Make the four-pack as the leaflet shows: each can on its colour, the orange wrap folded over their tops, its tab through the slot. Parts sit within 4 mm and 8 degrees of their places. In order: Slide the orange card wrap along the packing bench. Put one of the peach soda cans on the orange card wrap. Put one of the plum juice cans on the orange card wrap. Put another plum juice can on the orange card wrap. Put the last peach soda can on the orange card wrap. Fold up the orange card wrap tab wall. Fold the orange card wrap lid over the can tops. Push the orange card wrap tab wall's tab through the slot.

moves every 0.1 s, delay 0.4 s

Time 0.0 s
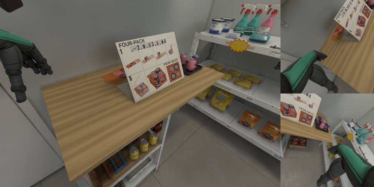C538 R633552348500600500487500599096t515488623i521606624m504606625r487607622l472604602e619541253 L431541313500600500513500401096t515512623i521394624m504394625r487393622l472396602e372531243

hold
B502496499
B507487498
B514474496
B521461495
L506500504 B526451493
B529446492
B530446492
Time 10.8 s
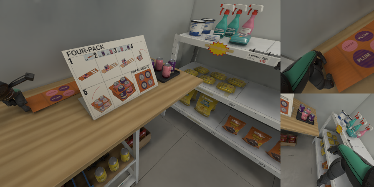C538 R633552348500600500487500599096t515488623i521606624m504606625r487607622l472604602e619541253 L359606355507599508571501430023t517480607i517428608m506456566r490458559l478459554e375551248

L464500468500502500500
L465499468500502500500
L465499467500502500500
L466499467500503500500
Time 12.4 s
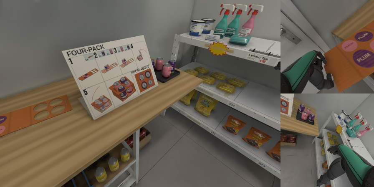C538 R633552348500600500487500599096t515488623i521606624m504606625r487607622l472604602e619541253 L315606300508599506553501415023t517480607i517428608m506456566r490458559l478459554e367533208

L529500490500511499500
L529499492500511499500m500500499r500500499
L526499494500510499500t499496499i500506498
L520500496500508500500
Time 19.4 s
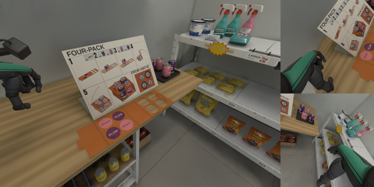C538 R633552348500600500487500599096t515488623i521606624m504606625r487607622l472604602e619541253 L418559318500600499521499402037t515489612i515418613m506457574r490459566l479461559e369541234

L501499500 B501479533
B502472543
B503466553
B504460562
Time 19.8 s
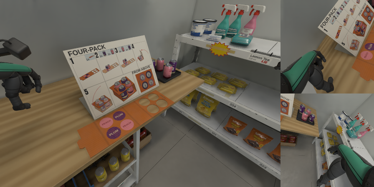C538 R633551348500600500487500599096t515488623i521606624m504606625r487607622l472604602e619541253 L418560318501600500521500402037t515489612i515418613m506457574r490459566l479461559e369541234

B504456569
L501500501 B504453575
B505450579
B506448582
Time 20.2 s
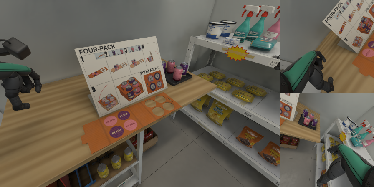C538 R633552348500600500487500599096t515488623i521606624m504606625r487607622l472604602e618541250 L418559318500600500521500402037t515489612i515418613m506457574r490459566l479461559e367541237

B506447583
B505448583
B505449580
B505452576
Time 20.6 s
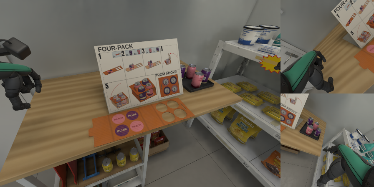C538 R633551348500600500487500599096t515488623i521606624m504606625r487607622l472604602e617541249 L418559318501600500521500402037t515489612i515418613m506457574r490459566l479461559e367541238

B505456570
B504460564
B503465555
B502471546
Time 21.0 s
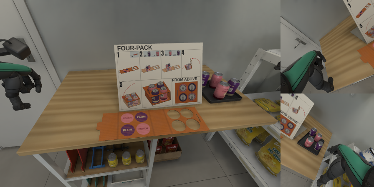C538 R633552348500600499487501599096t515488623i521606624m504606625r487607622l472604602e617541249 L418559318500600500521500402037t515489612i515418613m506457574r490459566l479461559e367541237

B501478535
B500485524
B500492513
hold
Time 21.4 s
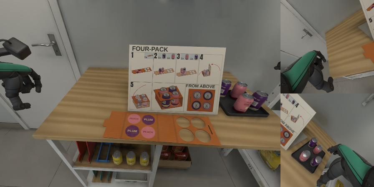C538 R633552348500600499487501599096t515488623i521606624m504606625r487607622l472604602e618541250 L418559318500600500521500402037t515489612i515418613m506457574r490459566l479461559e367541235

hold
hold
hold
hold
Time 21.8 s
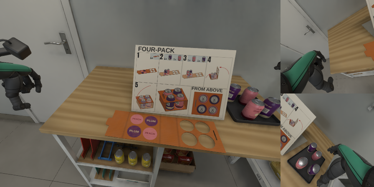C538 R633552348500600499487501599096t515488623i521606624m504606625r487607622l472604602e618541253 L418559318500600500521500402037t515489612i515418613m506457574r490459566l479461559e368541234

hold
R500495499e499498501 L500495499e501499500
R500488499e498494502 L500488499e502495501
R500480499501500500500e497488503 L500481499501500500500e503489500
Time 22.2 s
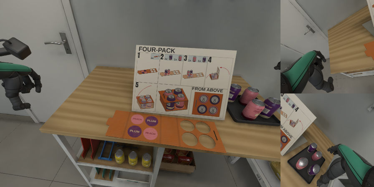C538 R633552348500600500487500599096t515488623i521606624m504606625r487607622l472604602e619541253 L418559318500600500521500402037t515489612i515418613m506457574r490459566l479461559e369541234

R500478498e496485504 L500477499e503486500
R500472499e495481506 L500472499e504483501
R500473500e495480507 L500473499e504483502
R500478500e496481505 L500478500e504484501
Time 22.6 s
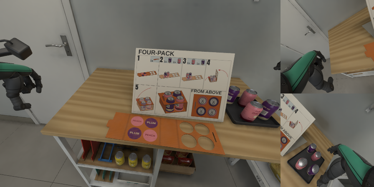C537 R633551349500600500487500599096t515488623i521606624m504606625r487607622l472604602e618543254 L418559319500600500521500402037t515489612i515418613m506457574r490459566l479461559e369543235

R500479500e496481503 L500479501e504483500
R500477500e496478503 L500476500e504481500
R500476500e497477502 L500476500e503480499
R500478500e497478502 L500479499e503481499
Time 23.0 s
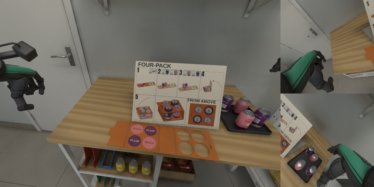C535 R633551353500600500487500599096t515488623i521606624m504606625r487607622l472604602e616546261 L417559323500600500521500402037t515489612i515418613m506457574r490459566l479461559e370547240

R500479500e497479502 L500480500e503482499
R500479501e497478502 L500479501e503482500
R500480501e497479502 L499479501e503482500
R500480500e497480502 L500480500e503483500
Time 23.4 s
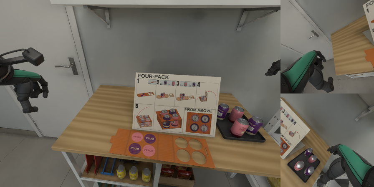C533 R632552357500600500486500599096t515488623i521606624m504606625r487607622l472604602e614548266 L416560327501600500521500402037t515489612i515418613m506457574r490459566l479461559e371551244

R499480500e497479502 L500480500e503483500
R500480500e497478501 L500479500e504482501
R500482501499500500500e498479500 L500482500e503483499
R500487501e498483500 L500487500e503487499
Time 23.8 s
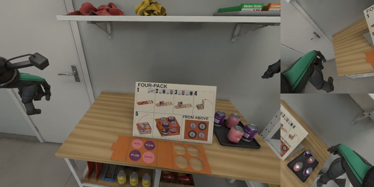C532 R632553359500600500487500599096t515488623i521606624m504606625r487607622l472604602e612548269 L416561330501600500521500402037t515489612i515418613m506457574r490459566l479461559e372552247

Re498493501 L500494501499500500500e503496500
L500498501e503501502
hold
hold
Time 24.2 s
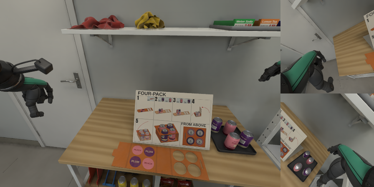C530 R632556362500600500487500599096t515488623i521606624m504606625r487607622l472604602e611551273 L416563332500600500521500402037t515489612i515418613m506457574r490459566l479461559e373556249

hold
hold
hold
Ri501500500r500489501l500498501
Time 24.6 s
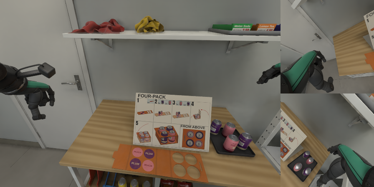C530 R632558363500600499486501599096t515488623i521606624m504606625r487607622l472604602e610551273 L416566333501600499521499402037t515489612i515418613m506457574r490459566l479461559e374558250

Ri502500500m501500500r500458494l502476507
Ri502500500m502500500r502437467l506446496
Rm502500500r503449447l507439468
Rr502476456l504462454
Rr501496479l502489463
Rl500500484
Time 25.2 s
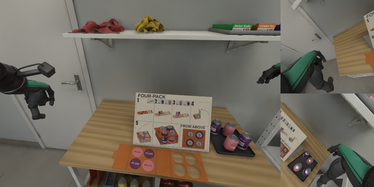C530 R632557363500600499486501599096t515488623i522605624m504606625r487590622l472598605e610551273 L416565333501600499521499402037t515489612i515418613m506457574r490459566l479461559e374557250

Ri501498501r500501495l501500494
R498507499500499500500t500506501i501491501m500494500r500501496
R495518499500497500500t500511501i500486501m500488500
R491532498500494500500t500511501i500488500m500488500
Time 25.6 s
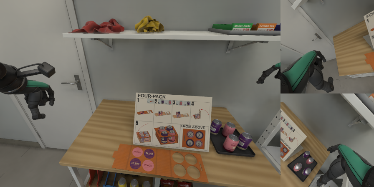C530 R632557363500600499486501599096t515488623i523606624m506606625r490539572l478538570e610551273 L416565333501600499521499402037t515489612i515418613m506457574r490459566l479461559e374557250

R489542497500493500500t500508500i500497500m500489500
R488549497500492500500t500506500i500497500m500495500
R487551497501491500500t500502500i500499500m500499500
R486551497501491500500t500510501i500493500m500497500r500500498l500501499
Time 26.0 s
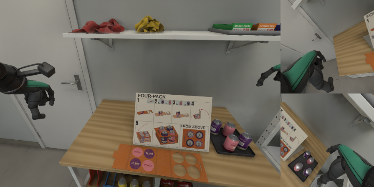C530 R631561362500600499485501599090t515494624i524596626m506600625r490540566l479539559e611553272 L416565333501600499521499402037t515489612i515418613m506457574r490459566l479461559e374557250

R486551497500491500500t500502500i500499500m500498500r500500499l500501500
R487551497500491500500t500508500i500498500m500496500
R487551497500491501500t500497500i500502500m501500500r500500501l500500501
R487550497500492501500t500497500m500501500
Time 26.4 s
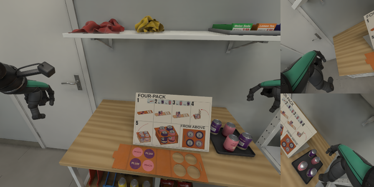C530 R626580361501600500473500596073t515502624i524590626m506591625r490540566l479539559e612562265 L416565333501600499521499402037t515489612i515418613m506457574r490459566l479461559e374557250

R487548497500492500500
R489541497500493499500
R492531498500495500500
R495518499500497500500
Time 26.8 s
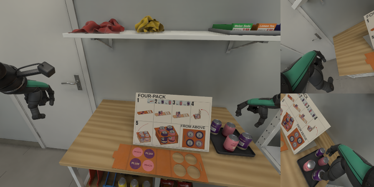C530 R620602360500600500461500592064t515508625i524588626m506588625r490540566l479540559e609572261 L416565333501600499521499402037t515489612i515418613m506457574r490459566l479461559e374557250

hold
hold
R500499500
hold
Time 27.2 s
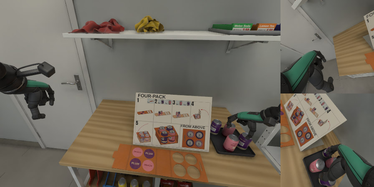C530 R615619359500600500452500588070t515504625i524589626m506589625r490540566l479539560e606578260 L416565333501600499521499402037t515489612i515418613m506457574r490459566l479461559e374557250

hold
R501509500t500502500i500498500m500497500
R501518501i500499500m500498500
R501523501t500509500i500496500m500495500r500500498l500500498
R501523501t500503500r500501500l500499500
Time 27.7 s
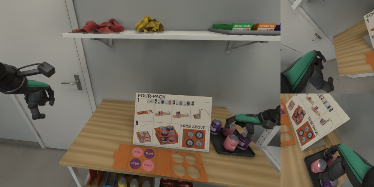C530 R615621359500600500451500587070t515504625i524589626m506589625r490540566l479539560e605579260 L416565333501600499521499402037t515489612i515418613m506457574r490459566l479461559e374557250

R500521500t500503500i500496500m500495500r500500501
R500517500t500503500i500496500m500495500r500500501l500500501
R500509500i500496500m500495500
Rt500503500i500495500m500495500
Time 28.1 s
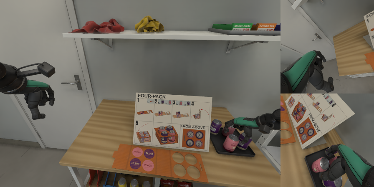C530 R615628359500600500451500587062t515509625i524586626m506586625r490540565l479539559e604580260 L416565333501600499521499402037t515489612i515418613m506457574r490459566l479461559e374557250

Rt500503500i500495500m500495500
Rt500504500i500495500m501500500
Rt500499500i500495500m500501500
Ri500498500
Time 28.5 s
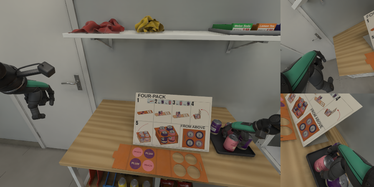C530 R615634359500600500451500587054t515512625i524582626m506581625r490540566l478539559e602582261 L416565333501600499521499402037t515489612i515418613m506457574r490459566l479461559e374557250

Rt500507499i500496499m500495499r500500499l501500499
Rt501516498i499493499m500491498r500500497l501500497
Rt501522496i499490498m500489497
Rr500500497l501500497
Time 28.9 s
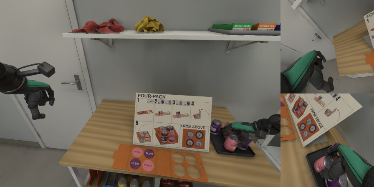C530 R615634359500600500451500587050t515513625i524577626m506580626r490540566l478539560e602582261 L416565333501600499521499402037t515489612i515418613m506457574r490459566l479461559e374557250

Rt501521496i499489498m500489497r500500497l501501498
Rr500500497l501501498
Rr500500497l500500498
hold
Rr500500497l500500498
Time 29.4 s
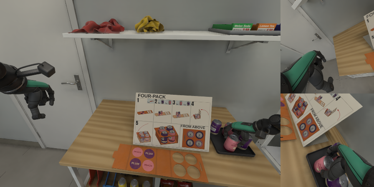C530 R615634359500600500451500587046t515515624i524576625m506577625r490540563l479539556e602582261 L416565333501600499521499402037t515489612i515418613m506457574r490459566l479461559e374557250

hold
R500498500
Rr499501498l500501499
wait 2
R499486500t502521496r500502499l500501499
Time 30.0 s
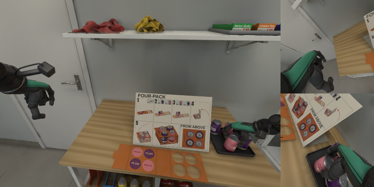C530 R615634359500600500451500587046t515515624i524575625m506577625r491540558l479540553e602582261 L416565333501600499521499402037t515489612i515418613m506457574r490459566l479461559e374557250

R499471500
R498456499500499500500
R494449498
R484449496500497500500
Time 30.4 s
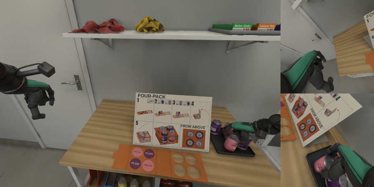C530 R615634359500600500451500587046t515515624i524575625m506577625r490541557l479541552e602582261 L416565333501600499521499402037t515489612i515418613m506457574r490459566l479461559e374557250

R472456494500494500500
R459471492500491500500
R451484490500490501500
R447495489500489501500
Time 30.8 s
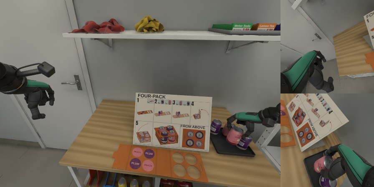C530 R613616359500600500451500587046t515515624i524575625m506577625r490542556l478542551e606578260 L416565333501600499521499402037t515489612i515418613m506457574r490459566l479461559e374557250

R446499489500489500500
R446501489499489500500
R446501489499489501500
R446501489500489501500
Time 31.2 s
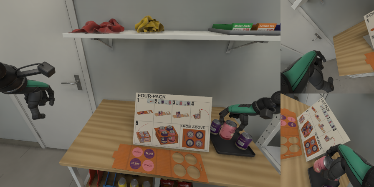C530 R596605355500600501440500580046t515515624i524575625m506577625r490542556l478542551e607577257 L416565333501600499521499402037t515489612i515418613m506457574r490459566l479461559e374557250

R446501489500489501500
R446501489500489500500
R447500490500489500500
R446501489500489501500
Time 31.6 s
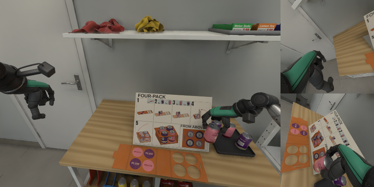C530 R574606351500600500428500569046t515515624i524575625m506577625r490542556l478542551e605581257 L416565333500600499521499402037t515489612i515418613m506457574r490459566l479461559e374557250

R446501489500489501500
R446501489500489501500
R447500489500489500500
R446500489500489500500
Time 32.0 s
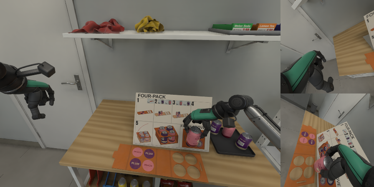C530 R551606346501600500418500557046t515515624i524575625m506577625r490542556l478542551e601584260 L416565333500600499521499402037t515489612i515418613m506457574r490459566l479461559e374557250

R446500489500489501500
R448501490500489501500
R451501490500490500500
R461500492500492500500
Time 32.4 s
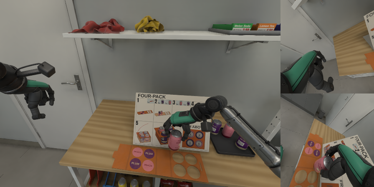C530 R529607341501600500410501543046t515515624i524575625m506577625r490542556l478542551e594587266 L416565333500600499521499402037t515489612i515418613m506457574r490459566l479461559e374557250

R472499494500494501500
R486499497
R495500498
hold
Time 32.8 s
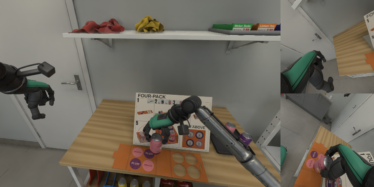C530 R508608337501600500404501529046t515515624i524576625m506577625r490542556l478542551e584590274 L416565333500600499521499402037t515489612i515418613m506457574r490459566l479461559e374557250

hold
hold
R500508499
R500518499
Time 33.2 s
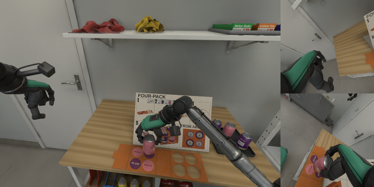C530 R502608336500600500403500525046t515515624i524575625m506577625r490542556l478542551e580591276 L416565333501600499521499402037t515489612i515418613m506457574r490459566l479461559e374557250

R501530498
R501536498
R501538498
R500534499
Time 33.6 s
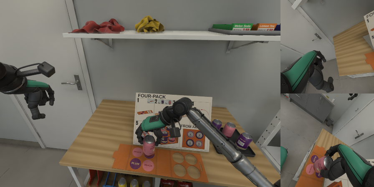C530 R502610335500600500403500525046t515515624i524575625m506577625r490542556l478542551e580592276 L416565333501600499521499402037t515489612i515418613m506457574r490459566l479461559e374557250

R500527500
R500519500
R500509500
R500502500
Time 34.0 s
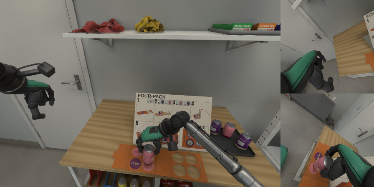C530 R503623335500600500403500526046t515515624i524575625m506577625r490542556l478542551e580595271 L416565333501600499521499402037t515489612i515418613m506457574r490459566l479461559e374557250

hold
hold
hold
hold
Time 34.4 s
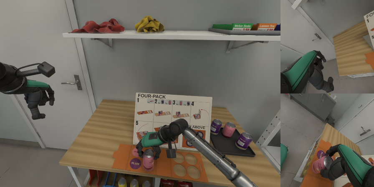C530 R503632335500600500403500526046t515515624i524575625m506577625r490542556l478542551e580597268 L416565333501600499521499402037t515489612i515418613m506457574r490459566l479461559e374557250

hold
R501501500
R502504500t501516498i499492499m500492499
R502505500t500505500i500497500m500497500
R501504500t500499500i500501500m500501500
Rt500499500i500501500
Rt500499500i500502500m500502500
Rt500498500i500502500m500503500
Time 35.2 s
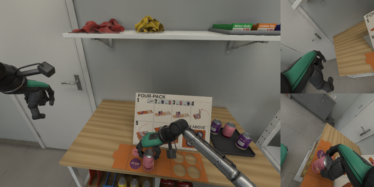C530 R503633335500600500403500526046t515515624i524576625m506577625r490542556l478542551e580597268 L416565333501600499521499402037t515489612i515418613m506457574r490459566l479461559e374557250

Rt500495500i500507500m500506500r500499501l500499501
Rt500494500i499508500m500506500r500497503
Rt500496500r500498506l501498505
Rl501499504
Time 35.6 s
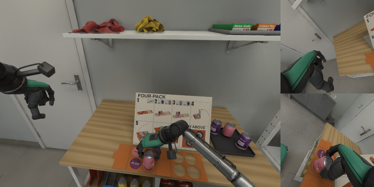C530 R503634335499600500403500526050t516513625i524577625m506579625r490542556l478542551e580597268 L416565333501600499521499402037t515489612i515418613m506457574r490459566l479461559e374557250

R500493500l501498504
R500480500r500500502l500499504
R504467501500501500500t500497500i500504500m500504500r500500502l500500504e503496506
R512459502500503500500r500500502e507493506
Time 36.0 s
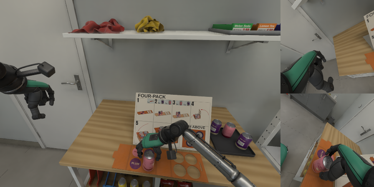C530 R503634335500600500403500526063t515507625i524585626m506585625r490540559l478540553e580597268 L416565333501600499521499402037t515489612i515418613m506457574r490459566l479461559e374557250

R526464504500507500500r500500502e515491500
R541477507500511500500r500500502
R551490508500513500500
R555494509500514500500
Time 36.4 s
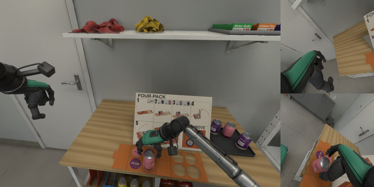C530 R504627335500600500403500526065t515506625i524587626m507586625r490540563l479539558e581596269 L416565333501600499521499402037t515489612i515418613m506457574r490459566l479461559e374557250

R554495509500514500500
R553495509500514499500
R553495509500515499500
R554496509499516500500
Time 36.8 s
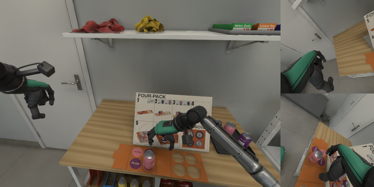C530 R519616338499600500408499539070t515504625i524590626m507589625r490540566l478539560e589592266 L416565333501600499521499402037t515489612i515418613m506457574r490459566l479461559e374557250

R554499510500517500500e513492483
R554500511500518499500e510494484
R554501511500519499500
R554501511500519499500
